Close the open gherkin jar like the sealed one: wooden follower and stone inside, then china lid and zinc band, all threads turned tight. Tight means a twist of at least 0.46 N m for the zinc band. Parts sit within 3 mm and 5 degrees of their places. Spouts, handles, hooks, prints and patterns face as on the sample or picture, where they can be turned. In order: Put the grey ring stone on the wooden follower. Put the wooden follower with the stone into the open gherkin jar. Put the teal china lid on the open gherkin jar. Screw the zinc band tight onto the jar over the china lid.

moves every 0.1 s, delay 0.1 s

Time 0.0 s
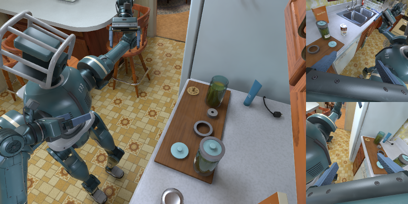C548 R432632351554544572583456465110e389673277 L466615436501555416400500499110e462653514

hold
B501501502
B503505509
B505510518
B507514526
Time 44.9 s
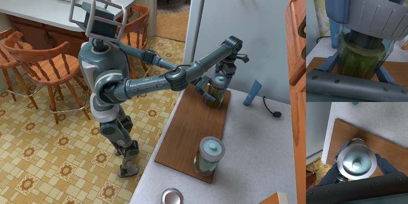C548 R587668435500600500519500402094e524632399 L591692435580528447445501417094e492686514

R500501500500554500500e498495499
R500501500500554500500
R500501500500553500500
R500501500500553500500
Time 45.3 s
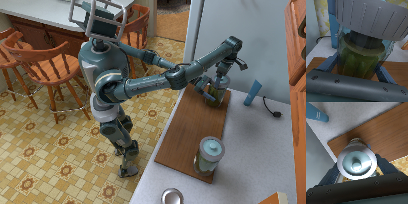C548 R587668435500600500442500419094e523630399 L591692435580528447445501417094e492686514

R500501500500553500500
R500501500500553501500
R500501500500553501500
R499501500500554500500
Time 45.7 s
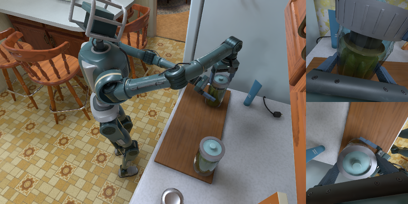C548 R587669435500600501400500496094e523630400 L591692435580528447445501417094e492686514

R499501500500552501500
R500501499500544501500
R499501500500534501500
R499501500500520501500
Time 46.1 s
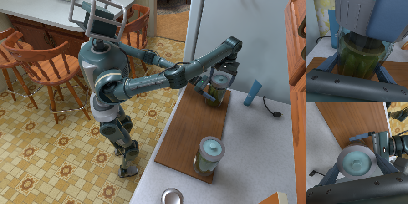C548 R587669435500600501421500562094e522629399 L591692435580528447445501417094e492686514

hold
hold
hold
R499501500500500501511
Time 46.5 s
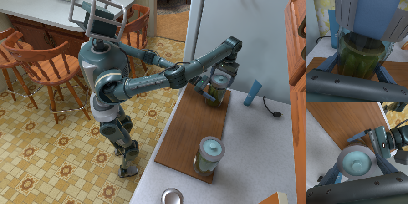C548 R587669435500600501429500571094e522629399 L591692435580528447445501417094e492686514

hold
R500501500
hold
R500500500500493500500
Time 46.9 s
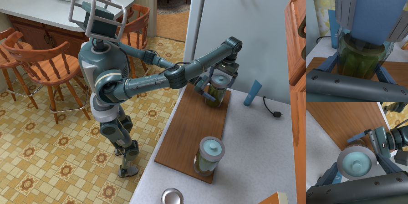C548 R587669435500600501429499571105e522629399 L591692435580528447445501417094e492686514

R500500500500481500500
R500500500500468500500
R500500500500458500500
R500500500500452500500
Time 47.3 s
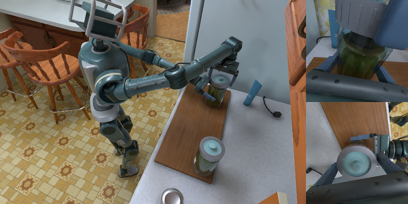C548 R587669435500600500409499541105e523630399 L591692435580528447445501417094e492686514

R500500500501450500500e499499500
R501500500501450499500
R501499500500450499500
R500500500500450500500
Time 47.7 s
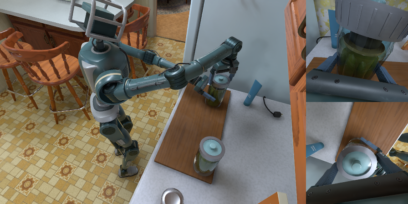C548 R587669435500600501405500468105e523630399 L591692435580528447445501417094e492686514

R500500500500450500500
R500500500500450500500
R500500500500450500500
R500500500500450500500
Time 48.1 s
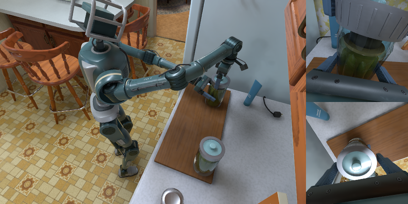C548 R587669435499600500453500412105e523631399 L591692435580528447445501417094e492686514

R500500500501450500500
R500500500501451500500
R500500500500451499500
R500500500500450499500
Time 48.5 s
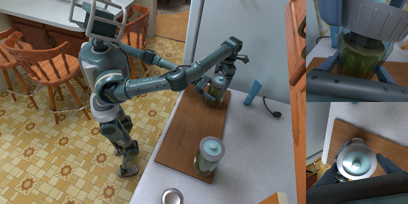C548 R587669434499600501526501403105e524632399 L591692435580528447445501417094e492686514

R500500500500450500500
R501500500500450500500
R500500501500450500500
R500500501500450500500
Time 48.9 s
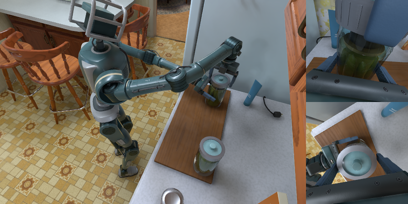C548 R587669434500600500580500440105e524633399 L591692435580528447445501417094e492686514

R500500500500450500500
R500500500500455500500e500498500
R500500500501463500500
R500500500501475500500
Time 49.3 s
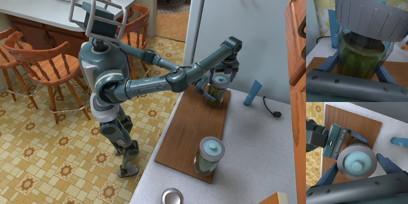C548 R587669435500600500599500516105e524633399 L591692435580528447445501417094e492686514

R500501500500489500500
R500500500
hold
R500500500500500500485
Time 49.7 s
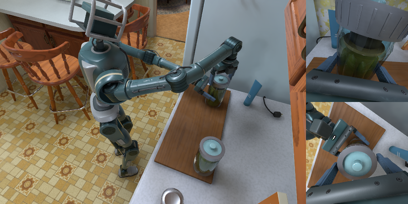C548 R587669435500600501595500531105e524634399 L591692435580528447445501417094e492686514

hold
hold
hold
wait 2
R500500500500507500500
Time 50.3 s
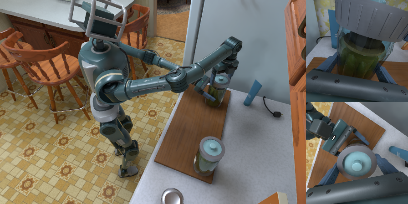C548 R587669435500600501595500532095e524633399 L591692435580528447445501417094e492686514

R500500500500519500500
R500500500500532500500
R500500500500543501500
R500500500500549501500
